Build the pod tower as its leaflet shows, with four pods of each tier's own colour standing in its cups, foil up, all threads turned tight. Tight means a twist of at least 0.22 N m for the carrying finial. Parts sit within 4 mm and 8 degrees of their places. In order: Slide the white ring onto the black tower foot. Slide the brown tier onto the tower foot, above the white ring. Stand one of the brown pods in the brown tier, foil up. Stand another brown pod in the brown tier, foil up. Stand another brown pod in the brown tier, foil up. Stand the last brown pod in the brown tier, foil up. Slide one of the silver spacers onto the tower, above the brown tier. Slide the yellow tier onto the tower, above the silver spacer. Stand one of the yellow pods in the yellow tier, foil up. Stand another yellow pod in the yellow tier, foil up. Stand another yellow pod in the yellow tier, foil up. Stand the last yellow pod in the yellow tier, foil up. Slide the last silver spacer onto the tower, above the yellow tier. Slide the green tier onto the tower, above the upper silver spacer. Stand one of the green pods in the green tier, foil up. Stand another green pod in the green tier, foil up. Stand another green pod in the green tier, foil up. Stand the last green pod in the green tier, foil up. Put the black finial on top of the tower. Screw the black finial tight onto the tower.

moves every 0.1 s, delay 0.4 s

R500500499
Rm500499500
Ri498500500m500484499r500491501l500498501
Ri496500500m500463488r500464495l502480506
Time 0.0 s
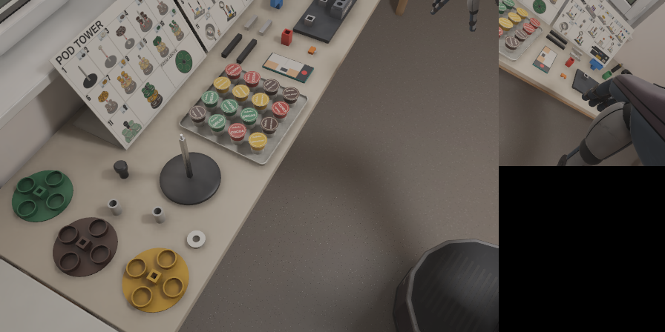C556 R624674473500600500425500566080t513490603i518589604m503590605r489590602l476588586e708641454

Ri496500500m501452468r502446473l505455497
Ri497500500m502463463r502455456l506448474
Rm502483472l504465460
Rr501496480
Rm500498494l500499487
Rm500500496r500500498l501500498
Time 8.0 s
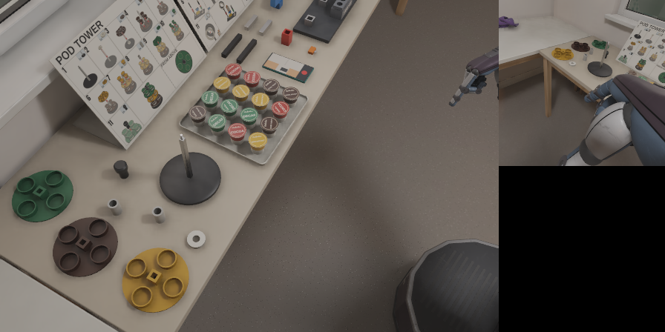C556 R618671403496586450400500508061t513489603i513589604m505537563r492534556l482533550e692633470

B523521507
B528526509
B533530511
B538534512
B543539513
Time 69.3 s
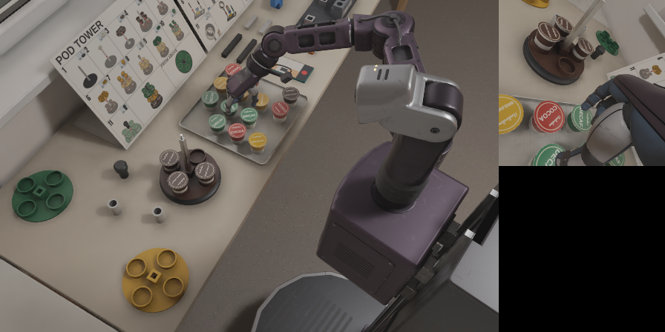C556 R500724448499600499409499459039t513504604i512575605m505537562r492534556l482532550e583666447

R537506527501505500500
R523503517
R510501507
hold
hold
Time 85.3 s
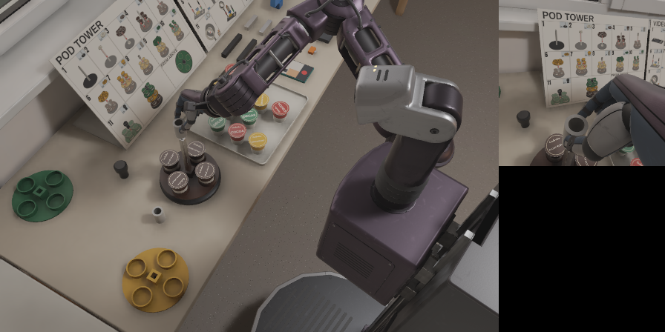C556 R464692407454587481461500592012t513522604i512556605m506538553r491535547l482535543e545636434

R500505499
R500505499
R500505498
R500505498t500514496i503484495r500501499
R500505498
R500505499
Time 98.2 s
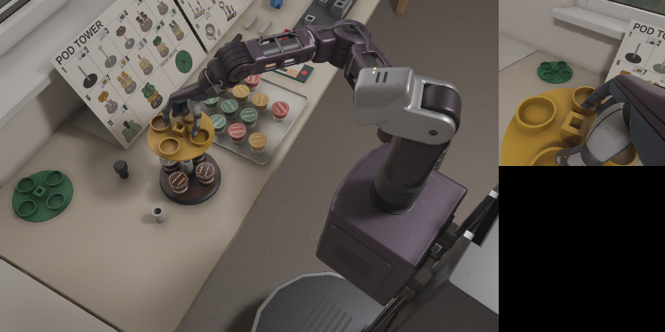C556 R464696408481587454407500538035t513506605i513572605m506537552r491536547l481535542e556668444

hold
R500500499
R500502499
R501504499500499500500
R501505498
R500505498
R500505498
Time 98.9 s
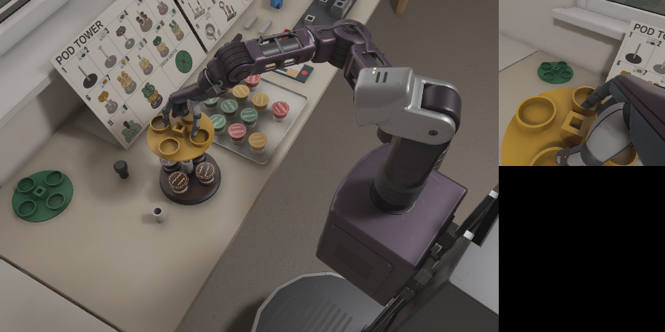C556 R464696407481587454407500538035t514506605i513572605m506537552r491536547l481535542e556668444

R500505499t500522497
R501505499
R500504499
R500504499
R500504499
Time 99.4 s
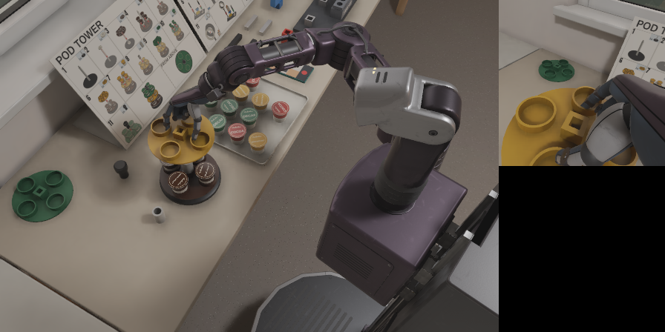C556 R464699407482587454407500537035t514506605i513572605m506537552r491536547l481535542e556670444

R500505499e501499500
R500505498
R500505498
R501505499
R500503499
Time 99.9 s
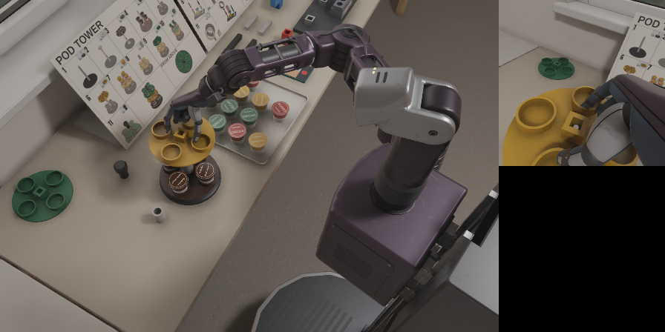C556 R464701407482587454407500537035t512507605i513572605m506537552r491536547l481535542e556671444

Rt503521498
hold
hold
R501510498
R501521498500501500500
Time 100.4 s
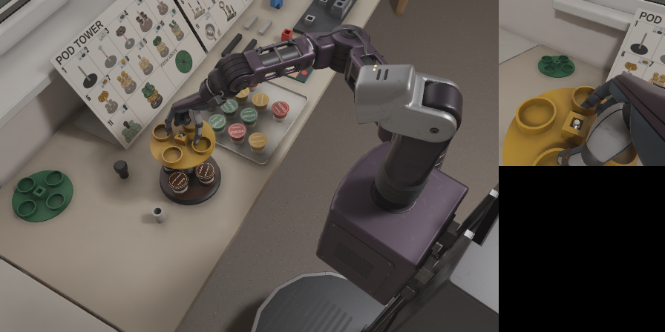C556 R464704407482587454407500537035t512507605i513572605m506537552r491536547l481535542e557672444

R501530499
R500529499500501499500
R500526499500501500500
R500522499
R500517499
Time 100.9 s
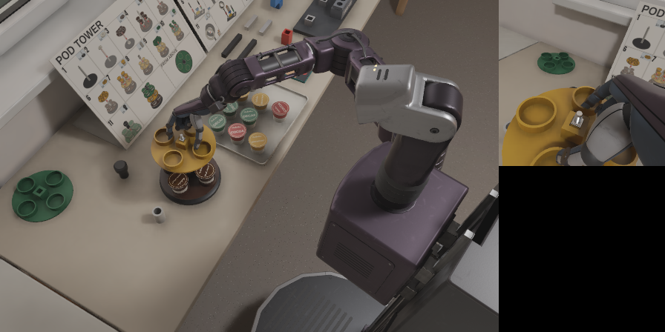C556 R464709407482587454407500538035t513507605i513572605m506537552r491536547l481535542e557674444

R500513499
R500508499
hold
hold
hold
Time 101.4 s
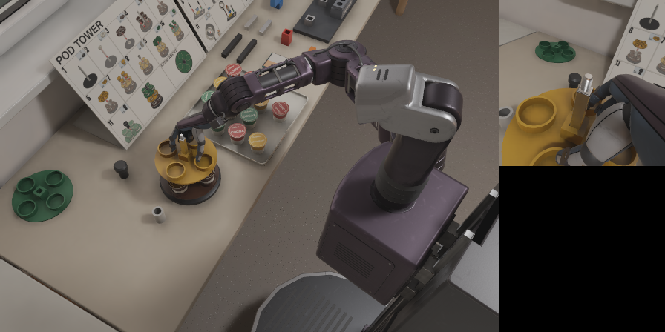C556 R464721407481587454408500538035t513507605i513572605m506537552r491536547l481535542e557681442

Rt500511500i500490500
Rt500501500i500499500
Rt500498500i500502500
Rt500496500i500504500
Rt500494500i500506500m500499502r500500501l500500501
Rt500494500i500506500m500500505r500500503l501498504
Rt500497500i500503500m500500506r500499504l500499503
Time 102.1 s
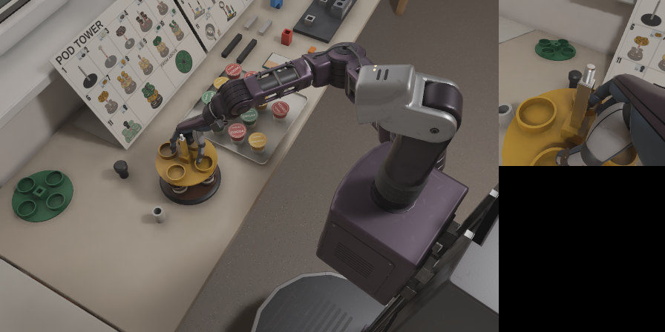C556 R464722407481587454408500538037t513505605i512573605m506537552r491536547l481535542e557682442

Rm500501506r501497504l501499505
Rm500500505r500498504
Rr500499504l501499503
Rm500499502l500499502
Rl500500501
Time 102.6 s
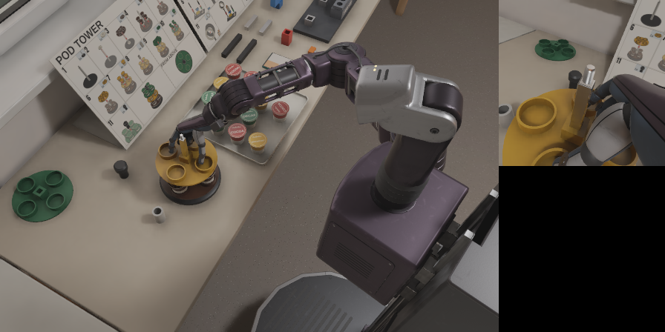C556 R464722407481587454408500538047t513499605i512580605m506537557r491535550l482533546e557682442

Rr500500501l500500501
R501497499t500504500i500495500
R501485500
R502474505502498499500
R507478521506491499500t500501500
R514492537509483498500t500507500i501492500m500500499r500500499l500500499
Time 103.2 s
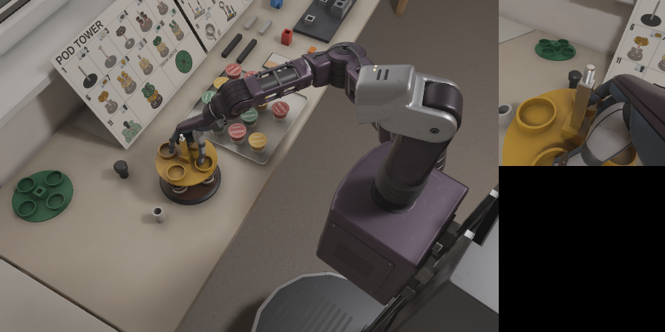C556 R464722407481587454408500539046t513499605i512579605m506536562r491534555l482533550e557682442

R519504547511479498500t499502500i500497500m499500500r501500500l501500500
R523511546513477499500t500510500i501490500m500500499r500500499l501500499
R532515539515475500500t500498500i500505500m500500501r500500501l500500501e522500504
R541517528516473500500e528500504
R548516515516473501500
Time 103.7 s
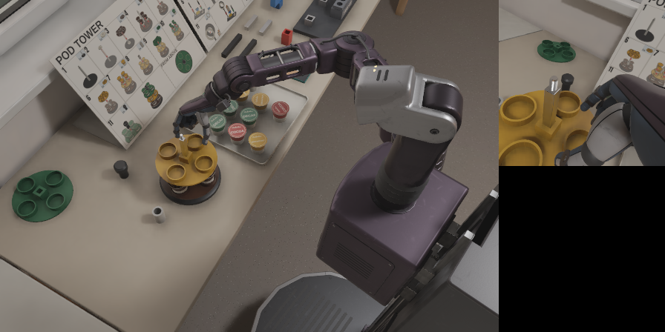C556 R468715418489591459403499524035t513506605i513571605m506536561r491534555l482533550e560676444

R552516505515473502500
R554515497514475503500
R552514492512478503500
R543511490510482502500
R532508491508486501500
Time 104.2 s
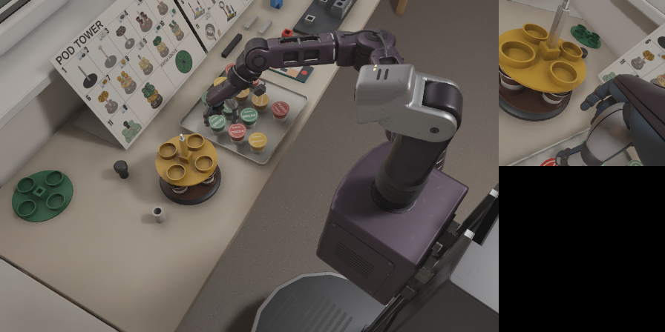C556 R487723434501598482402498481037t513505605i513574606m505536562r492534556l482533550e573676446

R518504494504492500500
R507501497501497500500
hold
hold
hold
